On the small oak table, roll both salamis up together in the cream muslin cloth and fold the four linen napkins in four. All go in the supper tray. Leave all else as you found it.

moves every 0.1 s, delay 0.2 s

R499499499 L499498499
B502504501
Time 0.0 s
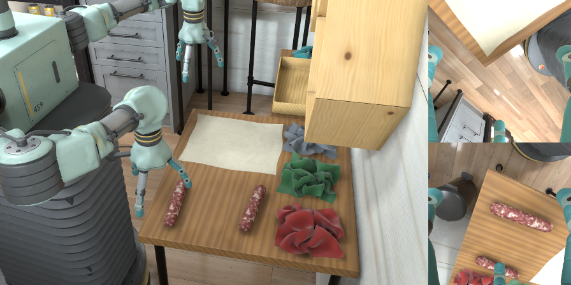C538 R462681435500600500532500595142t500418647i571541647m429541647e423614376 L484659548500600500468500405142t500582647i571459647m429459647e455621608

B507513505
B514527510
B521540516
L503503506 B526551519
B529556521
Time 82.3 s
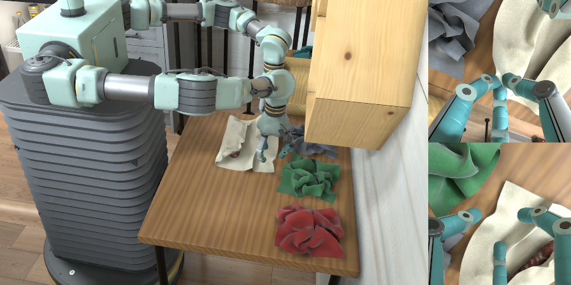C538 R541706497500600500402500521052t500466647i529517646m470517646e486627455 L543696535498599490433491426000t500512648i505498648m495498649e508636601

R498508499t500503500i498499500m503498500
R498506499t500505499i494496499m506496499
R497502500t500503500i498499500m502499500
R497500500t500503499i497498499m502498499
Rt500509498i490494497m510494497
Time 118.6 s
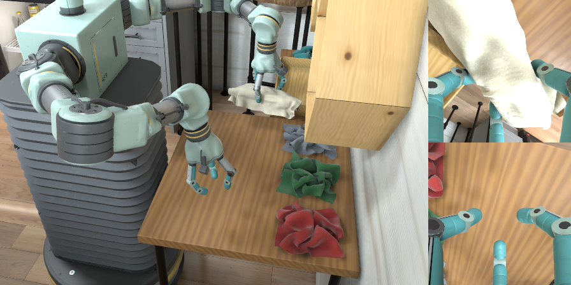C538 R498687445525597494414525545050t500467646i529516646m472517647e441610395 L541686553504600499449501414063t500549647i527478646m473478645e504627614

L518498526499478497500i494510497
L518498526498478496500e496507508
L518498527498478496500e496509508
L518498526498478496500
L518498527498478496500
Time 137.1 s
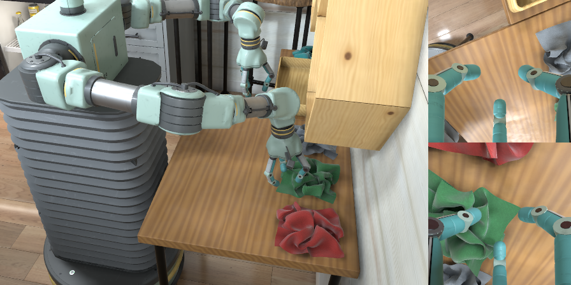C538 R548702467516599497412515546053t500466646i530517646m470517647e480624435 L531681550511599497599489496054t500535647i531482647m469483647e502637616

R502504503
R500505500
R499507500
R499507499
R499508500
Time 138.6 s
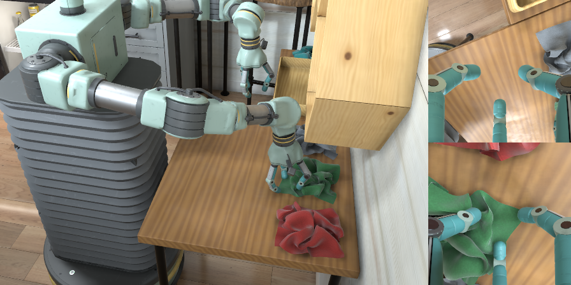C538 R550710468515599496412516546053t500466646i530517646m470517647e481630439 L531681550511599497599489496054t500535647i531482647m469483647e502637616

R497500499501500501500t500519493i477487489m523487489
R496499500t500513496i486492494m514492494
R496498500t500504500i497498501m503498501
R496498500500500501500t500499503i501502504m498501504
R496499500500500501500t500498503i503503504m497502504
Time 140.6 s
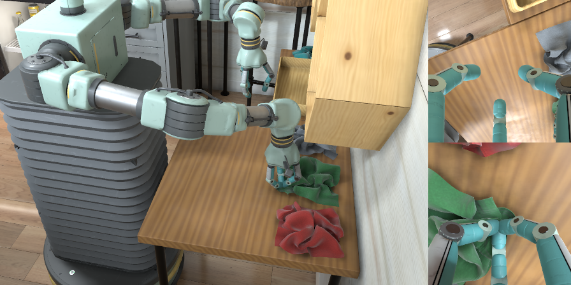C538 R546711469509600497412510546000t500493642i506502641m495502641e481630438 L531681550511599497599489496054t500535647i531482647m469483647e502637616

hold
R497499500
hold
Ri483491488
hold
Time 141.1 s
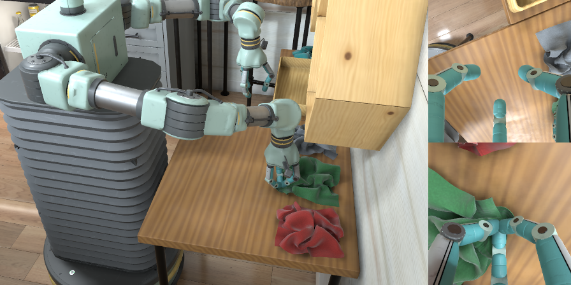C538 R546711469508600498411507546000t500493643i505502641m495502641e481630439 L531681550511599497599489496054t500535647i531482647m469483647e502637616

Rt500514492
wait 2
R498497499m517491488
R498495499
R497493499
R497492500
R496491500
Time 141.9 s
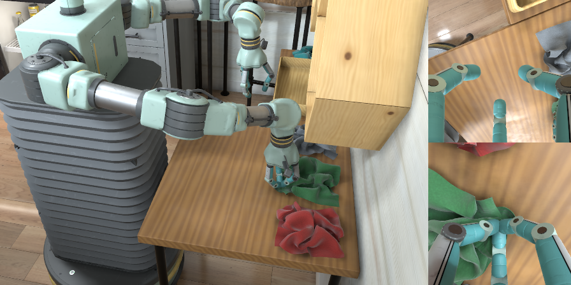C538 R545711469507600498411507546000t500493643i505503642m495502642e481630438 L531681550511599497599489496054t500535647i531482647m469483647e502637616

R496490500
R495489499500500501500
R494489499
R492489498t500497503i505503505m496503505
R493492498t500498503i503502505m497503505
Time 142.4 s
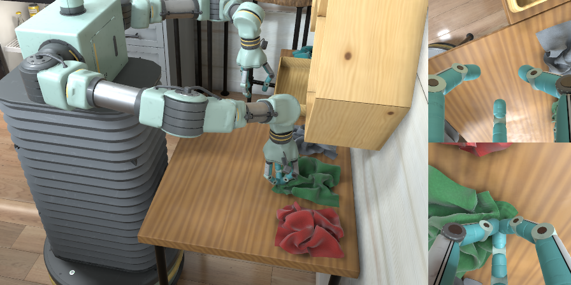C538 R544707469507600498411507546000t500493643i505503642m495502642e481628437 L531681550511599497599489496054t500535647i531482647m469483647e502637616

Rt500500503m498502504
R497498500t500503501i498499502m502499502
R498498500t500505500i496498500m504498500
Ri495497500m505497500
Rt500508496i491495495m509495495
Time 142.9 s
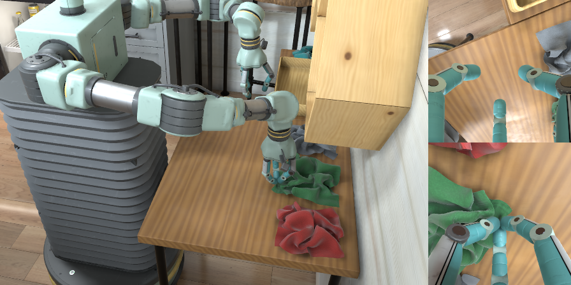C538 R543705468506600498411507546002t500492647i508504647m492505647e480626435 L531681550511599497599489496054t500535647i531482647m469483647e502637616

R499499500501500499500t500505497i494497496m506496496
R500498500503500497500t500502498i497498497m503498497
R500497500505500494500t500498499i501500499m499500499
R501497499507500492500t500493500i505503500m495503500
R501496500508500491500t500495500i504502500m496502500
R501496500508500491500t500492500i507504500m493504500 L499499499
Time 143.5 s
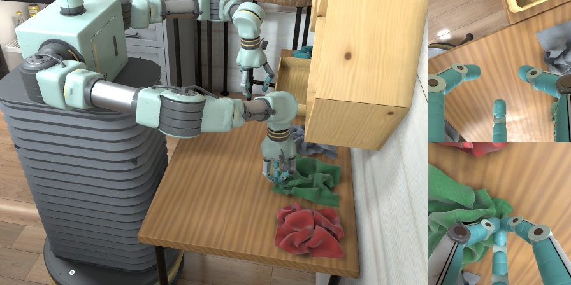C538 R543705469509600501411508546000t500492647i507504647m493504647e479626433 L531681550511599497599489496054t500535647i531482647m469483647e502637616

R501496500508499491500t500496500i504502500m496502500 L500499499t500501500
R501496500507499491500t500494500i506504500m494504500 L501499498
R501496500508500491500m496502500 L501499498499500500500
R502496501508500491500t500494500i506503500m494503500 L501499497
R502496500508500491500i504502500 L501499498499499499500
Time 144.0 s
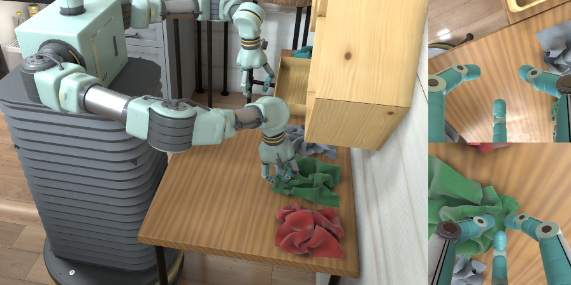C538 R544704469521597511413514546016t500484647i514508647m486508647e474628425 L531681550511599497599489496055t500535647i531482647m469483647e503637616

R502496501507499491500t500494500i505503500m494503500 L501499497499499499500
R501497500507500492500 L502499497
R501500501505500494500t500494500i505503500m495503500 L502499496498500500500
R501503501i504502500m496503500 L503499496
R502506502t500495500i505503500m495503500 L503499496498500499500
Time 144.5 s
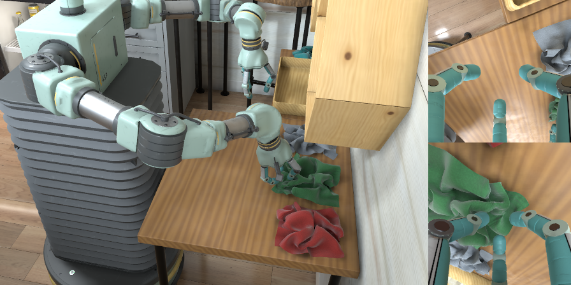C538 R546703469533592521414520548032t500476647i520512647m479512647e470632418 L532681548511599496599489497055t500536647i531482647m469483647e503638615

R502506502t500496500i504502500 L503499496
R502506503t500495500i505503500m496503500 L503499495498499499500
R501505503t500495500i504502500m496502500 L503499494
R502506502t500495500i505503500m495503500 L504500494498499499500
R502505502 L504500493498500499500
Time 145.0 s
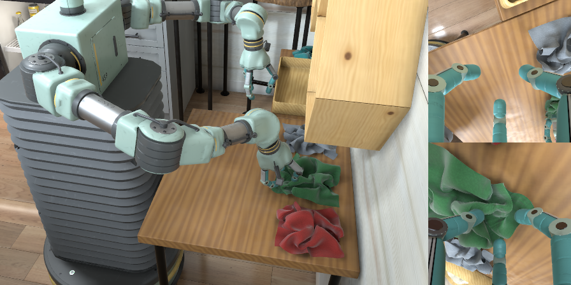C538 R547705470536591523415521548046t500469647i526515647m473515647e469635418 L534681547512599494599488497055t500536647i531482647m469483647e503638614

Rm498501500 L505500492497500499500
R498501501 L506500491497499499500
R492500499 L507501489496499499500
R486500498499500501500 L508502487496499498500
R482499497 L509503484496499498500
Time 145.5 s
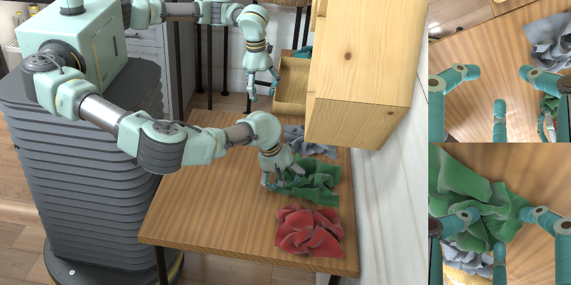C538 R548707471536591523415521548056t500464647i531518647m469518647e470636419 L536681544513599491599487499055t500536647i531482647m469483647e504640612

R480499496 L510503482496500498500
R480499496499500501500 L512503481495500497500
R480500496 L512504479495499497500
R481499497i502501501 L513504478494499497500
R481499497500500501500 L513505477494499497500
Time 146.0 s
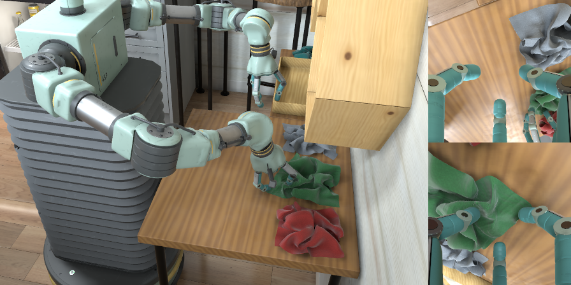C538 R542707470535591522415521548056t500464647i530517646m469518647e467635415 L540683537515598485599485500055t500536647i531482647m469483647e505643608

R481499497500500501500 L514505476493499497500
R481500496499500502500 L515506475493499497500
R481500496i503502500 L515506474493499497500
R481500496498500502500 L515505473493499497500
R480500495498500503500 L515506473493499497500e503507480
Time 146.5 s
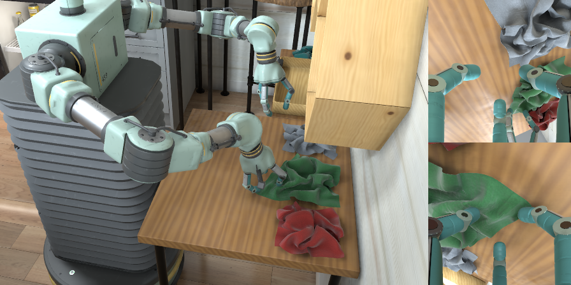C538 R534707468534592521415520548055t500464647i530517647m469518647e463635411 L546686527519595477598481503055t500536647i531482647m469483647e506647602

R480500495 L515506473493499496500
R481500495499500503500i503503501 L516506474493500496500
R481500495499500503500 L515506473493500496500
R481500496498500503500 L515506474493499497500
R480500496 L515506474494499497500
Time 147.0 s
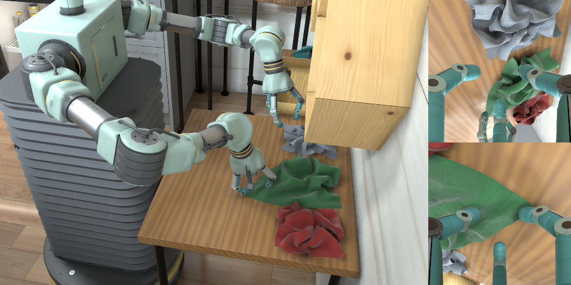C538 R528708467531593519414518548056t500464647i531517646m469518647e460633407 L552688517523592469597478506055t500536647i531482647m469483647e506651594

R480500495498500502500 L514505476494499497500
R480500495498500502500 L514504477494500497500
R481500495498500503500i504502502e496496496 L512505478494500497500
R481500495498500503500e496495496 L512505480494499497500
R481500495498500503500e496494496 L511504481495499498500
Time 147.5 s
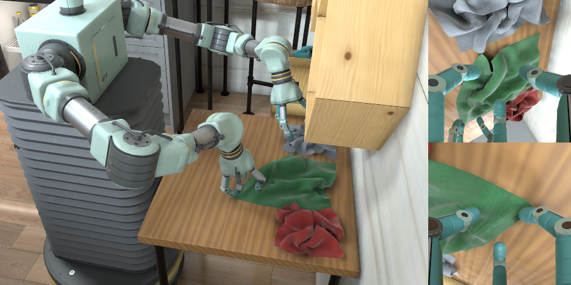C538 R519708464527595517413516547056t500464647i531518646m469518647e457632404 L559691505527588460596475509055t500536647i531482647m469483647e506655586

R482501496 L509503484496499498500
L506501489
R493500499500500501500 L502500495498500499500
Ri505503501
R499500501
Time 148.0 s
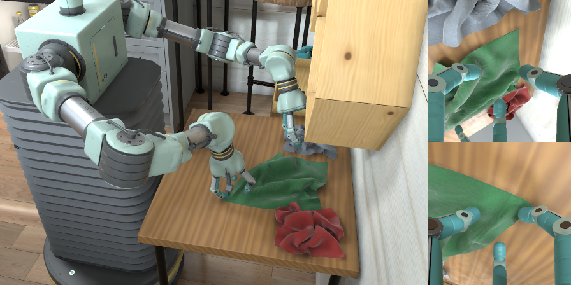C538 R512708463524596515413515547055t500464647i530517647m469518647e455630402 L564693497529584455596473511055t500536647i531482647m469483647e506658579

Ri506504501
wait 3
L499499501
hold
hold
L495501501501500500500
Ri505504501 L491503501502500501500
L487504500
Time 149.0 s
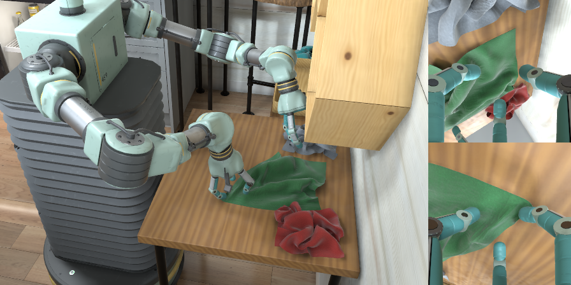C538 R512708462523596515413514547056t500464647i531518647m469518647e455630402 L564693497529584454596473511055t500536647i531482647m469483647e506658579

L486504500502500501500
L486504500502500501500e501498503
L486505500502500501500e502496503
L486505500502500502500
L487505500502500502500
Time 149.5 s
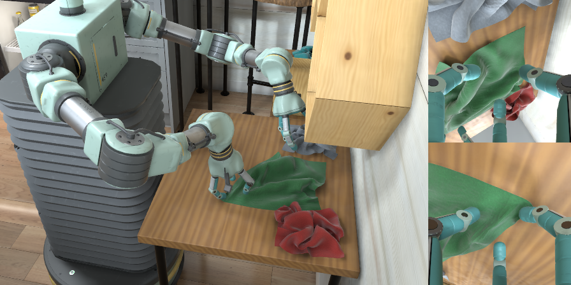C538 R512708462523596515413514547056t500464647i531518647m469518647e455630402 L560695497528585456596474511055t500536647i531482647m469483647e505659580

L487504500502500502500
L486504500502500501500
L486505500502500501500
L487505500502500501500
L490503500
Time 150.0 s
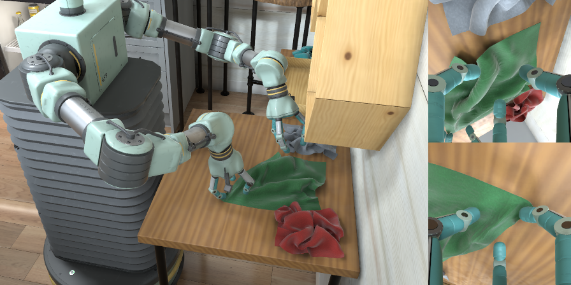C538 R512708462523596515413514547056t500464647i531518647m469518647e455630402 L555698497526587459596475510055t500536647i531482647m469483647e506658582

L494501500501500501500
hold
hold
hold
L498502500
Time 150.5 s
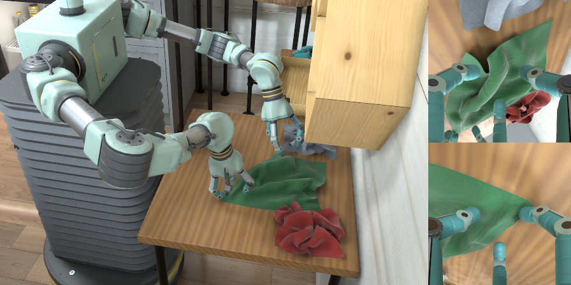C538 R512708462523596515413514547056t500464647i531518647m469518647e455630402 L551699497526588461597476510055t500536647i531482647m469483647e505659582

L497505499
L496508497
L496508496
L497508497
L498508499
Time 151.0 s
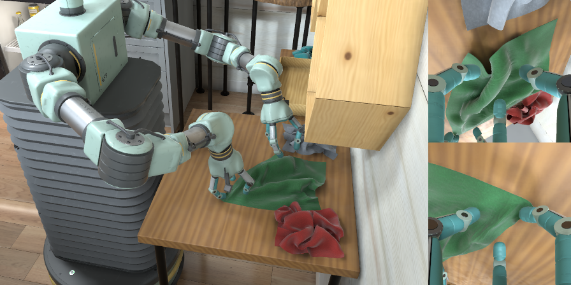C538 R512708463523596515413514547056t500464647i531518647m469518647e455630402 L551701496525588461597477510055t500536647i531482647m469483647e505660581

L499508501
L500507501
L500507501
L499506501
L499504501
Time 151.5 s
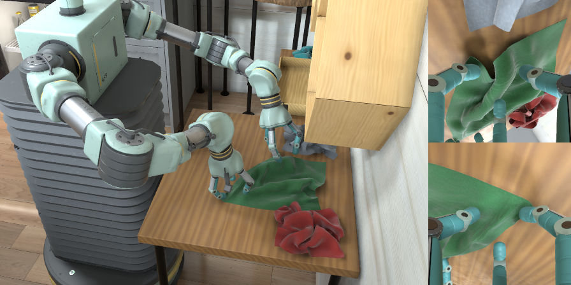C538 R512708462523596515413514547056t500464647i531518647m469518647e455630402 L550705495525588461597477510055t500536647i531482647m469483647e504662581

L498502501
R498500501 L493500504e501498504
L487499507501500501500e502493510
R496500501 L482499511502500501500
L480499512502500501500
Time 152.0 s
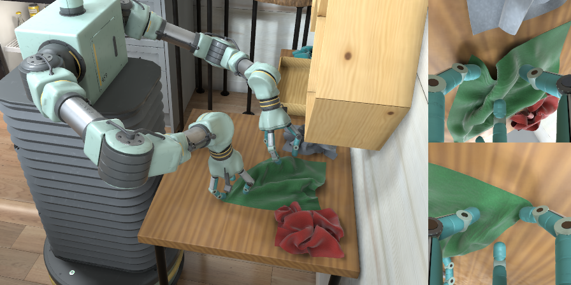C538 R511708463523596515413514547056t500464647i531518647m469518647e455630402 L549707496525588461597477510055t500536647i530483647m469483647e504663581

R496500501 L479500512502500501500
R496500501i504503501 L479500512502500502500
R496500502 L480500511502500502500m500499500
R496500502 L480500512502500502500
R496500502i503503501 L480499511502500501500
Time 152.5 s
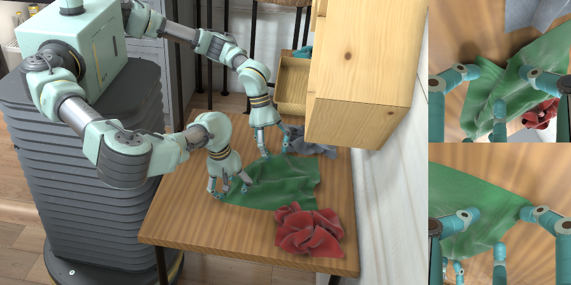C538 R510708463523596515413514547057t500464647i532518647m469518647e454630402 L542707500524590463597478509055t500536647i531483647m469483647e504662587

R496500501 L480499512502500501500i501499500
R494500502 L479499510502500502500
R492500502 L479500508503500502500
R489501503500500500500 L479500506503500502500
R488501502 L479500505503500502500
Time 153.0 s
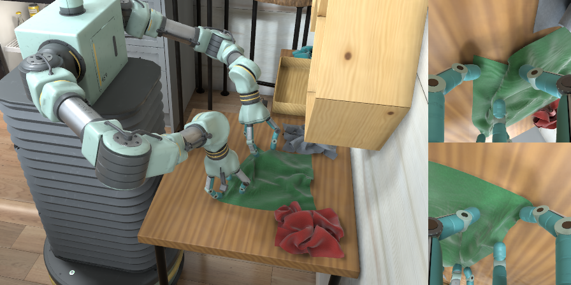C538 R509708463523596515413514547057t500464647i532518647m469518647e454630401 L534707505522591466598480509055t500536647i531482646m469482647e503662592

R488501502 L479499505
R488500502i503503501 L479500505502500502500
R488500503500500501500 L479500505502500502500
R488500503 L479500505503500502500
R488500503 L479500505503500502500
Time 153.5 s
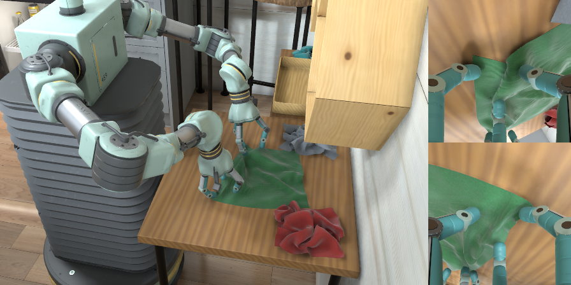C538 R504708464523596515413514547056t500464647i531518646m469518647e452630400 L526708507520593469598482508055t500536647i530483646m469482647e503661594

R488500502499500500500 L479500505503500502500
R488500502 L479500505i502499501
R488500502 L478500506503500502500
R488500503 L479500506i502498501e502494501
R488500503500500501500 L479500505503500502500e504490500
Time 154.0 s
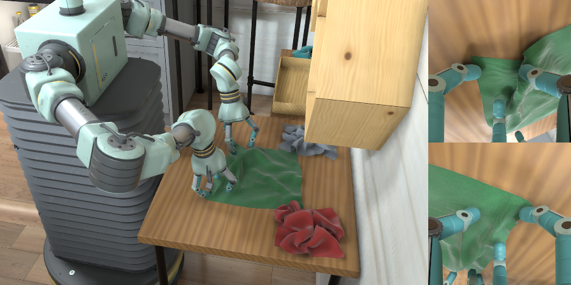C538 R500708464522597514413513547056t500464647i531518646m469518647e451630400 L517708509518595473598484508055t500536647i530483646m469482647e503661594

R488500503 L479500505
R488500502 L479500505503500502500
R488500502 L478500506i503498501
R488500502 L479500505503500502500
R488500503500500500500 L478501505502501502500i503497501
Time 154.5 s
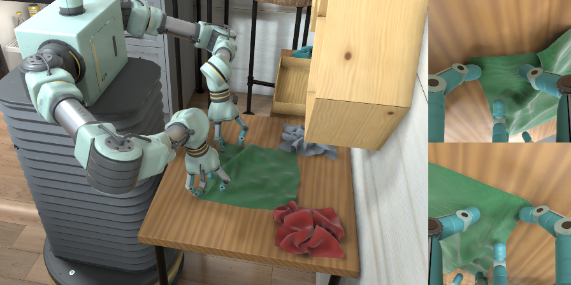C538 R495708465521597514412512547056t500464647i531518646m469518647e450630399 L509708512516596477599486507055t500536647i530483646m469482647e504658595

R489501503 L480501505502500502500
R491501503 L485500504
L492500503501500501500
R498500501 L497500501i504497501
R499500501 Li504497501
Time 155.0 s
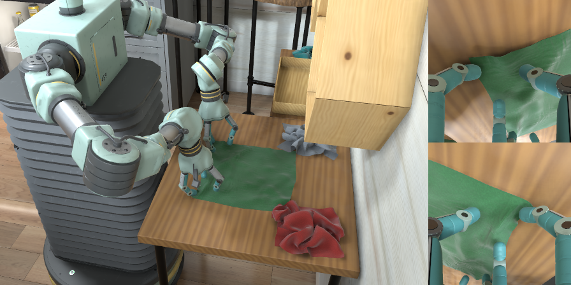C538 R491708466521597513412512547056t500464647i531518646m469518647e449631398 L501709514513597480599488506055t500536647i530483647m469482647e504658594

hold
R499500501500500500500
R499499501i504502502 L500498500
R499496501 L500495500
R500493500499498500500 L500492501500502500500i504497501
R501490498499495501500i504502501 L501490502501505500500
R501490496498490501500i501501500e502486501 L502490504503510500500i499501499m499500500
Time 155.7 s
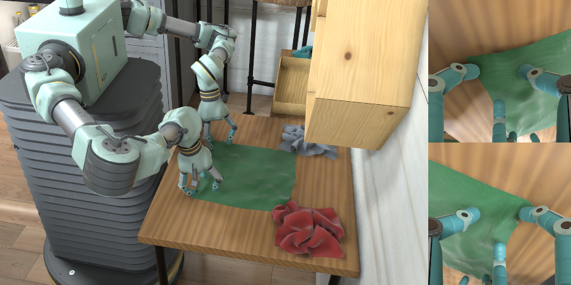C538 R491708466520597513412512546057t500464647i532519647m469518647e449631398 L501708514513597480599488506057t500536647i533481647m469482647e504658594

R501492495497487502500i498499499e503486501 L503493506504513500500i498502499
R501495493496484502500 L504495507505516501500
R502497492495483503500i498498499 L505497507505517501500i498501500
R502498492494481503500 L505498507506519501500
R501498491494480504500 L505498508506520501500
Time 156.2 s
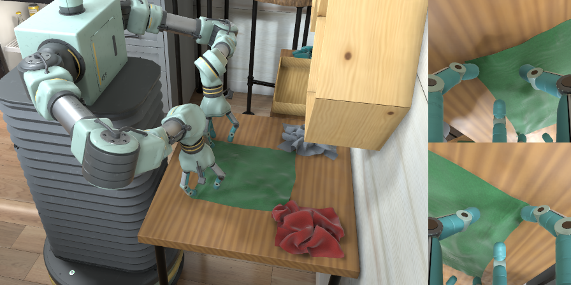C538 R491705464517598513407511534058t500464647i533519647m469518647e449626398 L502705515510598482599488493057t500536647i533481647m469482647e506653594

R501498491494480504500 L504499509507520501500t500501500i501500500
R501499490495480504500 L504499509507520501500i501500500
R501500491495480503500t500499500m499500500 L504500508506520501500
R501500491495480503500 L504500507506520501500
R501500492494481503500 L504501507506519501500
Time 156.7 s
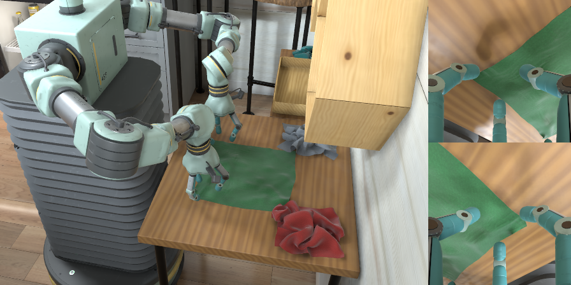C538 R492705460508599508400507504057t500464647i532518647m469518647e451622400 L504705519504599490592492462057t500537647i532482647m469482647e507647594

R501500492494482503500 L504500507506518501500
R501501493495483503500 L504501507505517501500
R501501493496485503500 L503501507505515501500
R500500495497488502500 L502500505504512501500
hold
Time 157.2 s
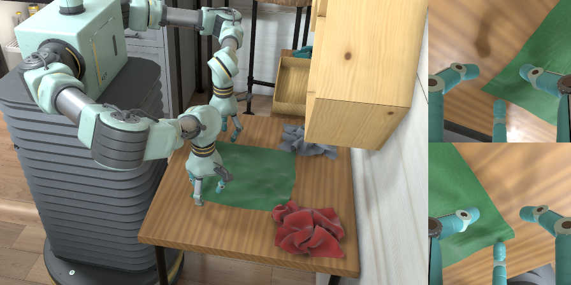C538 R492706456502600502403502477058t500463647i532518647m468518647e454619402 L506706521501600497579498439057t500537647i532482647m469482647e509642593

hold
L499499501
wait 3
R500499501
R500499502
hold
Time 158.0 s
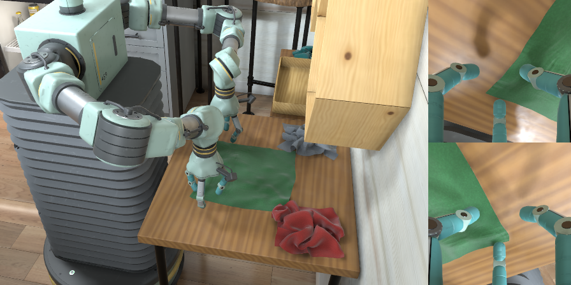C538 R492706455500600500405500469058t500463647i532518647m468518647e455618403 L507706522500600500574500433057t500537647i532482647m469482647e509640592

hold
hold
R499501501 L499501500
R499504501 L499504500
R498506501 L499506499
R498507500 L500506499
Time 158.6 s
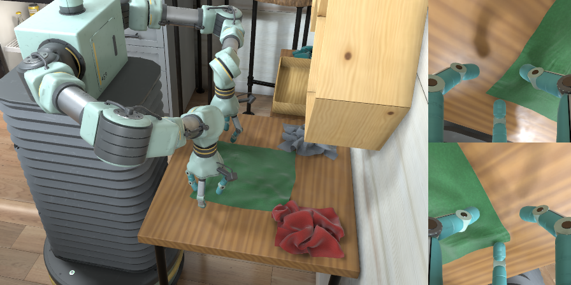C538 R492706455500600500405500469058t500463647i532518647m468518647e455618403 L507707522500600500574500433057t500537647i532482647m469482647e509640592

R498506500 L500506499
R498506500 L500506500
R499506501 L499507500
R499506501 L499506500499500500500
R499504501 L499504500
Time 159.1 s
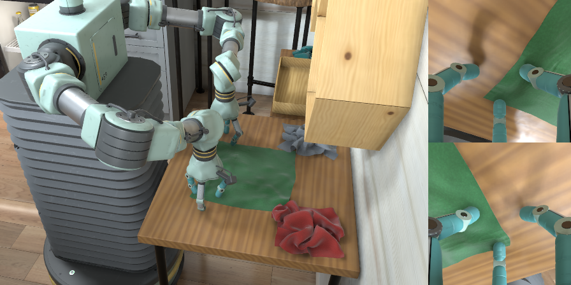C538 R492710455500600500405500470058t500463647i532518647m468518647e455620403 L507709522500600500574500433057t500537647i532482647m469482647e509642591

Rt500501500i499500500 L500502500i499500500
Rt500507498i490495497m508495498 L500502499t500493499i490505498m508505498
R500503501t500515496i481490494m517490495 Lt500485496i481511494m518511494
R501502502t500521493i473485489m526485489 L500502498t500478492i472516488m527516488
R501501502t500520493i477487489m524486489 L500501499t500479492i476514488m524514488
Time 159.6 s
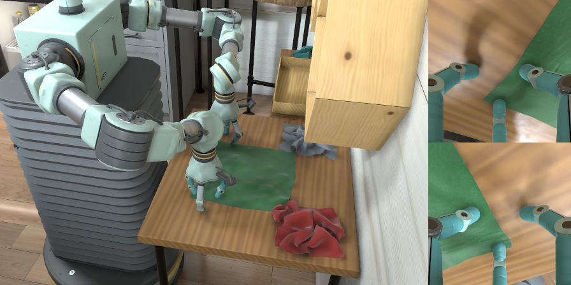C538 R492710455500600500405500469055t500465646i531518646m469518646e456620403 L507711522500600500574500433055t500536646i532482646m470482646e509643591

Rt500514495i485491493m516491493e504498504 L500499498t500486495i485509493m515509493
R500498502t500505500i497498501m504498501 Lt500511506i515491509m484491509
R500498502t500498504i503502505m497503505 L500498498t500516509
R501499502t500495505i505504506m495504506 Lt500516507i516489508m481488509
R501499502t500496504m495504505 Li508495503m492495503
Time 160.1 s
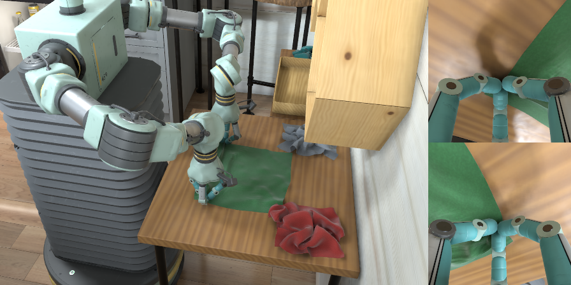C538 R493711456500600500405500469001t500489639i506502637m494502637e457620404 L507712521500600500574500433004t500514640i508497638m493497638e509644590

R499499500t500501502i501501503m499501503 L500499501m496497502
Rt500502501i498499501m502499501 Lt500505501m497498502
L499500501t500504500
R499500500t500501501 Lt500502498
Lt500500498
